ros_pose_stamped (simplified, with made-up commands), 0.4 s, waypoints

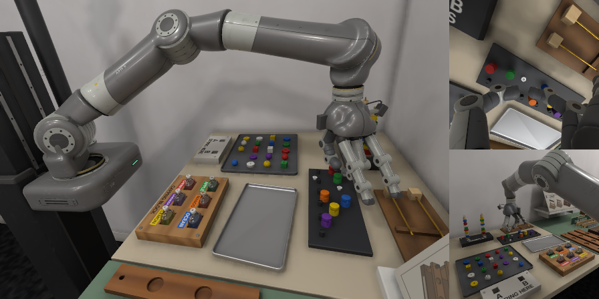R 763 15 63, 2 -3 -100, 36 -93 3, 14, tips 0 -20 158, 30 124 157, 0 18 160, -30 124 157. Base. Camera 606 -521 391, -20 88 -43, 98 17 -11
pose: {position: {x: 0.7625, y: 0.0153, z: 0.0630}, orientation: {x: 0.983, y: 0.183, z: 0.006, w: 0.014}}
gripper: {position: 0.0140}
thumb: {thumb_x: 0.0000, thumb_y: -0.0197, thumb_z: 0.1576}
index: {index_x: 0.0303, index_y: 0.1243, index_z: 0.1567}
middle: {middle_x: 0.0000, middle_y: 0.0175, middle_z: 0.1599}
ring: {ring_x: -0.0303, ring_y: 0.1243, ring_z: 0.1570}
base: {forward: 0.0000, left: 0.0000, turn_left: 0.000}

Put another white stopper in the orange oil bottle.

pose: {position: {x: 0.7622, y: 0.0154, z: 0.0621}, orientation: {x: 0.986, y: -0.169, z: -0.003, w: 0.013}}
gripper: {position: 0.0145}
thumb: {thumb_x: 0.0000, thumb_y: -0.0198, thumb_z: 0.1576}
index: {index_x: 0.0303, index_y: 0.1238, index_z: 0.1574}
middle: {middle_x: 0.0000, middle_y: 0.0177, middle_z: 0.1598}
ring: {ring_x: -0.0303, ring_y: 0.1244, ring_z: 0.1569}
base: {forward: 0.0001, left: 0.0000, turn_left: 0.000}
